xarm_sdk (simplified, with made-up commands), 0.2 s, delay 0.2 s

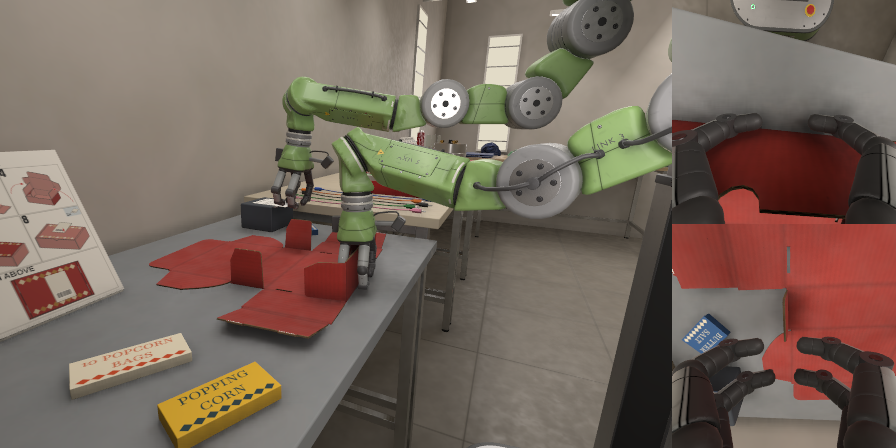R 674 -137 107, 12 -1 -99, 7 100 0, 30, tips 18 -26 131, 18 20 131, -18 18 131, -18 -17 131. L 470 24 1, -6 0 -100, -2 100 0, 42, tips 18 30 131, 18 -28 130, -18 -30 129, -18 30 130. Base. Camera 344 706 300, 24 -94 -25, -97 -25 2
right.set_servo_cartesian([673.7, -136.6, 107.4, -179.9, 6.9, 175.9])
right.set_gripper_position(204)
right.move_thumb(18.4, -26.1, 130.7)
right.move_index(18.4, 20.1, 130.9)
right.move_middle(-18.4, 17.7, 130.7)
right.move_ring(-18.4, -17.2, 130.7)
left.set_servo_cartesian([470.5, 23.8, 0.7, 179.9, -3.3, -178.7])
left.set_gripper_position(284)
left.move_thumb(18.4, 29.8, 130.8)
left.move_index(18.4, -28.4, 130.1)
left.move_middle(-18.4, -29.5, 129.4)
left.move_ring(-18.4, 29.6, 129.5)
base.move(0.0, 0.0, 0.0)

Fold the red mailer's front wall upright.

right.set_servo_cartesian([685.9, -140.9, 106.5, -179.5, 8.1, 175.3])
right.set_gripper_position(21)
right.move_thumb(18.4, -15.2, 128.3)
right.move_index(18.4, 7.5, 125.3)
right.move_middle(-18.4, 7.0, 126.5)
right.move_ring(-18.4, -6.5, 126.0)
left.set_servo_cartesian([466.7, 26.6, -14.6, 179.4, -5.8, -178.3])
left.set_gripper_position(298)
left.move_thumb(18.3, 29.8, 130.8)
left.move_index(18.4, -30.4, 131.1)
left.move_middle(-18.4, -31.6, 135.3)
left.move_ring(-18.4, 32.5, 135.4)
base.move(0.1, 0.1, 0.0)
